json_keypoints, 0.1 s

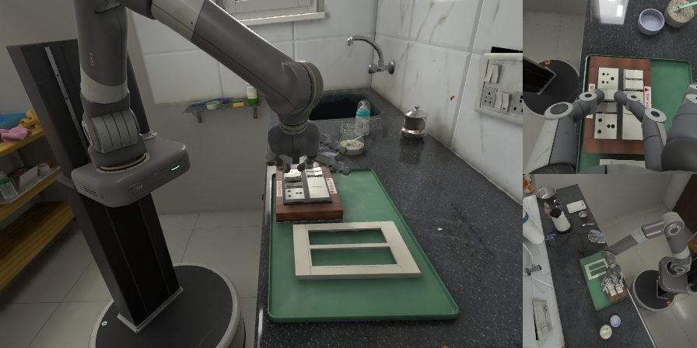R 512 200 96, -29 47 -83, 84 54 1, 16, tips 0 -22 176, 30 125 157, 0 17 178, -30 125 157. Base. Camera 864 -397 444, -54 70 -46, 82 57 -9
{"arm": {"points": [546.9, 143.5, 195.7, 497.0, 190.3, 95.6, 527.0, 209.5, 96.0], "thumb": [0.0, -21.7, 176.0], "index": [30.3, 124.5, 157.2], "middle": [0.0, 17.2, 178.0], "ring": [-30.3, 124.6, 156.9]}, "base": [0.0, 0.0, 0.000]}

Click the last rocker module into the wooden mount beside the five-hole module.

{"arm": {"points": [549.1, 141.7, 193.0, 501.4, 192.3, 94.2, 524.1, 206.8, 94.4], "thumb": [0.0, -16.7, 176.0], "index": [30.3, 124.9, 156.9], "middle": [0.0, 12.7, 178.0], "ring": [-30.3, 125.1, 157.2]}}
